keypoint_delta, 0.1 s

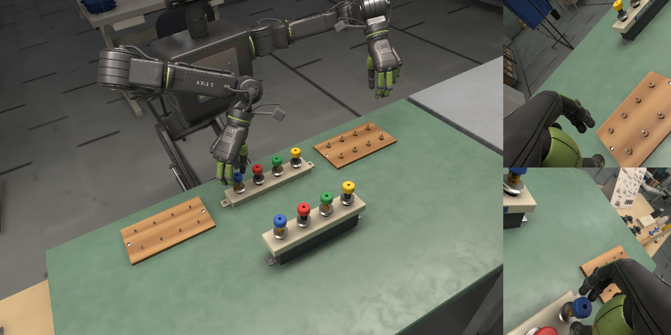R -106 663 706, -1 100 1, -57 1 -82, 35, tips 15 21 124, 24 72 126, 6 71 125, -10 42 59, -22 40 54. L 303 593 952, 0 100 0, -21 0 98, 37, tips 16 -21 124, 23 -73 126, 6 -73 125, -10 -40 66, -21 -39 59. Base. Camera 743, -7 67 74, 100 10 0

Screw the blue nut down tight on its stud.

R499500499476500504527500494t500501500i500501500m501500500r500499504l501499503 L500500500499500504501500495t500500500i500499500m499500500r500500500l500500500 B500500500
